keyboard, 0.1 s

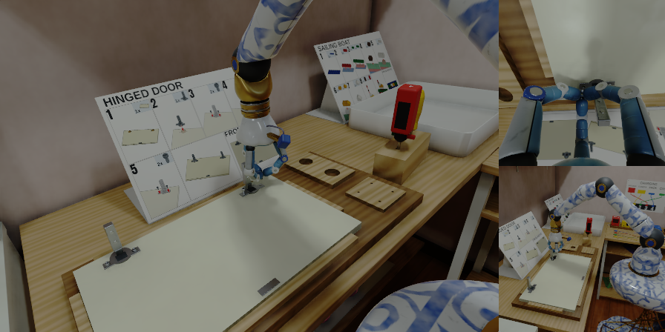R -2 347 587, 1 100 0, -100 1 -6, 6, tips 0 -11 132, 10 5 132, -9 6 132. Base. Camera 416, -4 48 88, 100 9 0

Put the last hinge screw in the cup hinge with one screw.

> a1 x3
